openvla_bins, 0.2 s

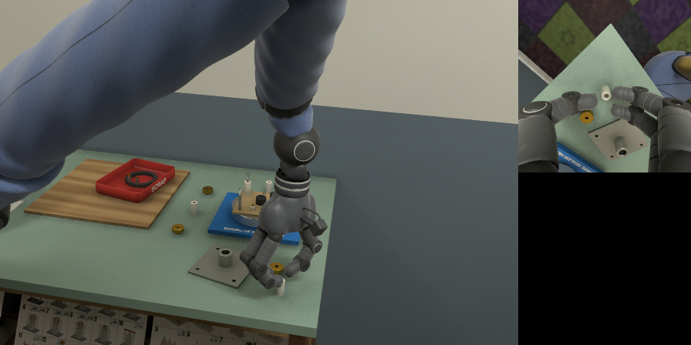R 40 192 965, -8 91 40, -82 17 -55, 19, tips 0 -21 159, 15 20 160, -15 20 160. Base. Camera 620, 4 -90 -43

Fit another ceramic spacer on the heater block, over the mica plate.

129 138 132 128 128 128 18 128 131 129 128 124 128 128 124 128 128 128 128
